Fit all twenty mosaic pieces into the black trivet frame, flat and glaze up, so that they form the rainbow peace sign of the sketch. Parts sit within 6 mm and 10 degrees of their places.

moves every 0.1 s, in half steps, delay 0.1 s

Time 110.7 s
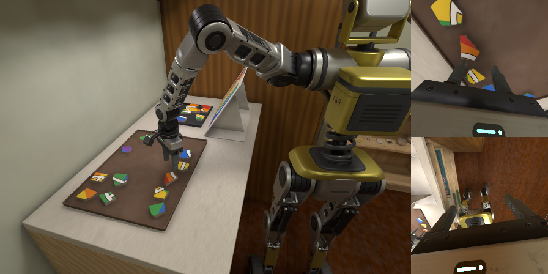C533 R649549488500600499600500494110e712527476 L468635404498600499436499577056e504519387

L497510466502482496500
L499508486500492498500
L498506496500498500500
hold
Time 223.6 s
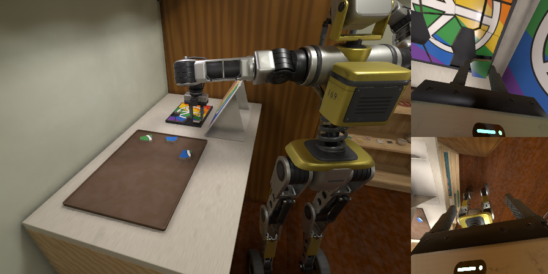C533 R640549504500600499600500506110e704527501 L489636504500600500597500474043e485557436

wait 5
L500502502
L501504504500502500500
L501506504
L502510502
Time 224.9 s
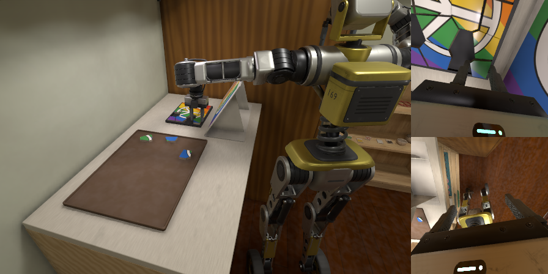C533 R640549504500600499600500506110e704527501 L489640504500600500596500473043e485559437

hold
hold
hold
L500500500500500500515
L500500500500500500507
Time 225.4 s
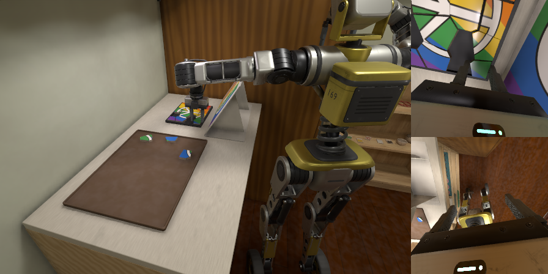C533 R640549504500600499600500506110e704527501 L490641504500600500596500473043e485559437

hold
hold
hold
hold
L500494498
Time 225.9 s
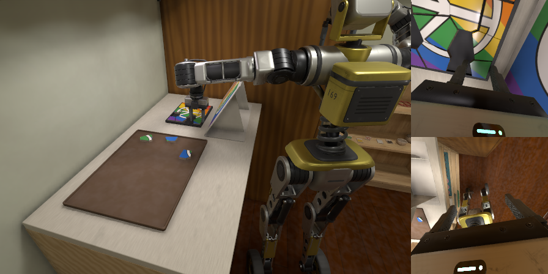C533 R640549504500600499600500506110e704527501 L490641504500600500596500473050e485559437

L501484496500502500500
L500476486500510500503
L503472470500520500497
L504478446500534500500
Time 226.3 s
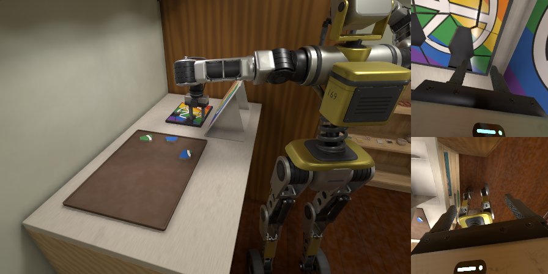C533 R640549505500600499600500506110e704527501 L490636501500600500594500466047e485555434

L504486422500548500500
L495494402500562500500
L481498390498572500500e516422436
L451500397498574500500
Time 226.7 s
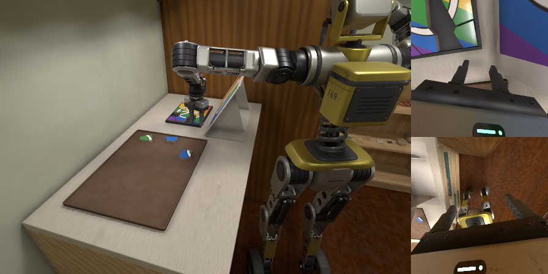C533 R640549504500600499600500506110e704527501 L488634480499600500569501428047e487538421

L426500414500574498503
L411500436498572498500
L407500457500566500495
L423504472500554500500
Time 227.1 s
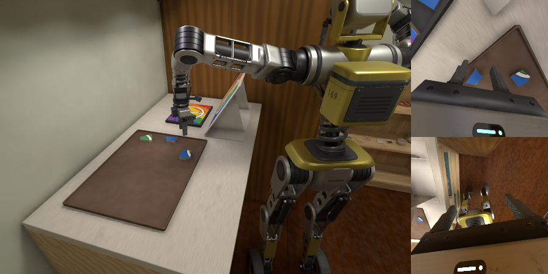C533 R640549504500600499600500506110e704527501 L470634465500600500523500403048e489532414

L444508481500538500500
L467512491500524500500
L484510496498512502500
L494506499
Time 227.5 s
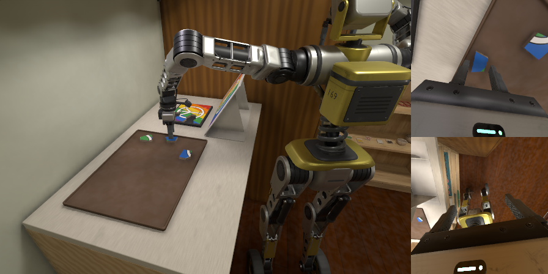C533 R640549504500600499600500506110e704527501 L461636463500600500503500400045e488534415

hold
hold
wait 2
L500506498
L498514498
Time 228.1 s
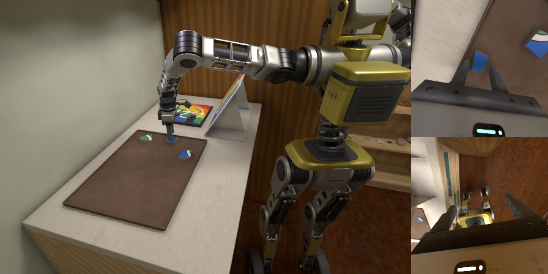C533 R640549504500600499600500506110e704527501 L461637463500600500503500400045e488534416

L498520500
L498520500
L500514500
L500508500
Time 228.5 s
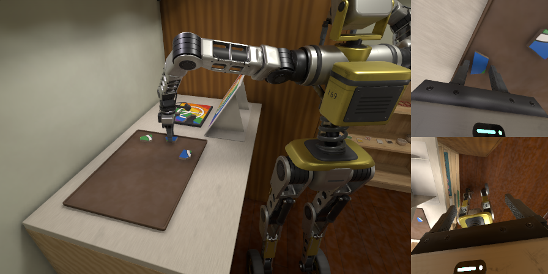C533 R640549504500600499600500506110e704527501 L461641462500600500503500400045e488536417

hold
hold
L500500500502500500478
hold
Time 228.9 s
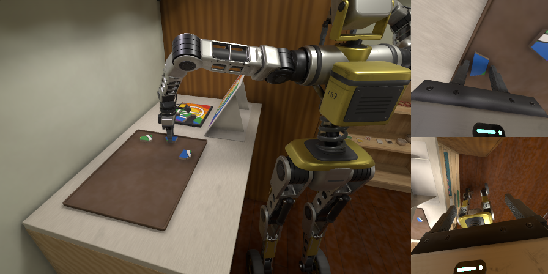C533 R640549504500600499600500506110e704527501 L461641462500600500503500400045e487537417

hold
hold
L500498500
L500490500
L500480500
